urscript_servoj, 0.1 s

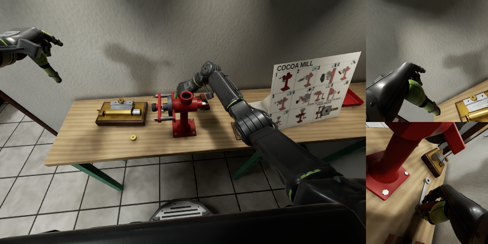R joints 57 5 -30 43 62 -75 -83, 624 -59 35, 22 1 -98, -4 100 0, 16, tips 15 31 125, 24 63 126, 6 61 126, -10 40 66, -21 39 60. L joints 46 60 -16 120 46 -77 35, 533 334 342, 46 1 -89, -89 -1 -46, 72, tips 15 13 123, 15 -106 124, 6 -43 74, -10 -40 66, -22 -39 59. Torso joints 426. Base. Head -5 54. Camera 96 -4 585, 58 -5 -81, -9 -100 0
servoj([0.9873, 0.0924, -0.5230, 0.7567, 1.0785, -1.3176, -1.4569]) # right
rq_move(212) # right
set_thumb([0.015, 0.031, 0.125]) # right
set_index([0.024, 0.063, 0.126]) # right
set_middle([0.006, 0.061, 0.126]) # right
set_ring([-0.010, 0.040, 0.066]) # right
set_little([-0.021, 0.039, 0.060]) # right
servoj([0.8062, 1.0551, -0.2819, 2.0863, 0.8027, -1.3409, 0.6026]) # left
rq_move(63) # left
set_thumb([0.015, 0.013, 0.123]) # left
set_index([0.015, -0.106, 0.124]) # left
set_middle([0.006, -0.043, 0.074]) # left
set_ring([-0.010, -0.040, 0.066]) # left
set_little([-0.022, -0.039, 0.059]) # left
set_torso([0.426])
set_base([0.000, 0.000, 0.0000])
set_head([-0.0887, 0.9421])

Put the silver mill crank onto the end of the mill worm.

rq_move(255) # right
set_thumb([0.016, 0.042, 0.121]) # right
set_index([0.023, 0.058, 0.124]) # right
set_middle([0.006, 0.055, 0.123]) # right
set_ring([-0.010, 0.040, 0.065]) # right
set_little([-0.021, 0.039, 0.059]) # right
set_index([0.015, -0.107, 0.123]) # left
set_middle([0.006, -0.044, 0.073]) # left
set_little([-0.021, -0.039, 0.060]) # left
set_head([-0.0901, 0.9416])
